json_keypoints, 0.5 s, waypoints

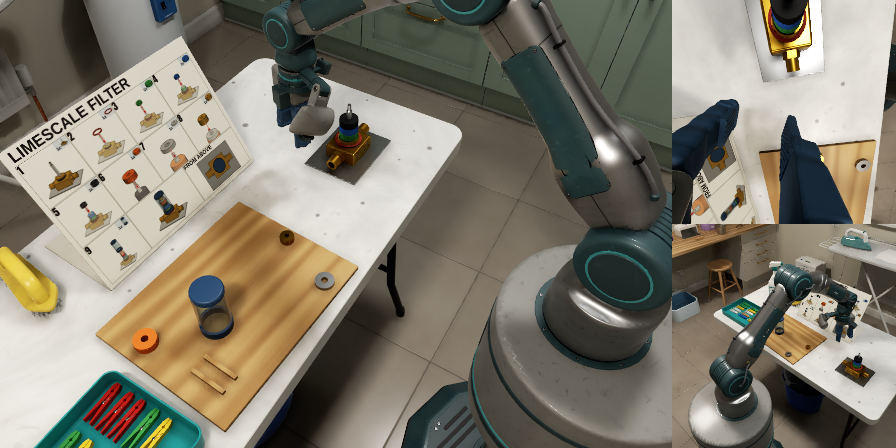R 645 79 131, -1 -1 -100, -99 17 1, 55. Base. Camera -48 597 876, 49 -43 -76, -66 -75 0
{"arm": {"points": [645.5, 79.8, 251.3, 681.8, 72.9, 131.1, 607.7, 85.4, 131.5]}, "base": [0.0, 0.0, 0.000]}

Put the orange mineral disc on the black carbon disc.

{"arm": {"points": [626.0, 281.7, 235.3, 662.9, 281.9, 115.1, 587.8, 281.4, 115.5]}, "base": [0.0, 0.2, 0.000]}
